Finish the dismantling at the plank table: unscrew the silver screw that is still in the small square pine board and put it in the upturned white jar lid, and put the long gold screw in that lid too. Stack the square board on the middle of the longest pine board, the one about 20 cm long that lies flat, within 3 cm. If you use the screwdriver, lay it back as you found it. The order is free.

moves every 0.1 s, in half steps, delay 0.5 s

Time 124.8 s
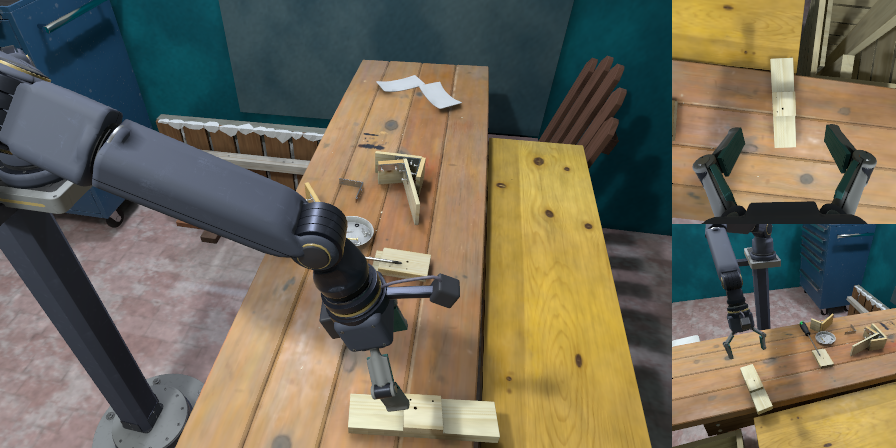C541 R515629337537593497491500400096e426547352

hold
hold
hold
hold
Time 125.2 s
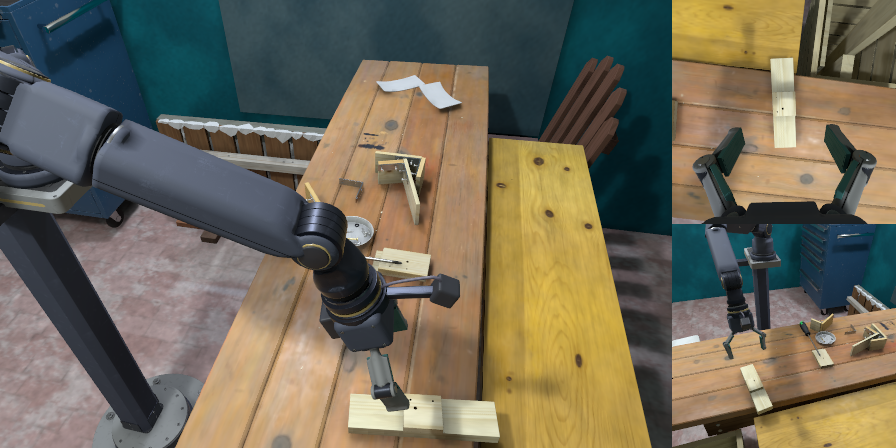C541 R515629337537593497491500400096e426547352

done
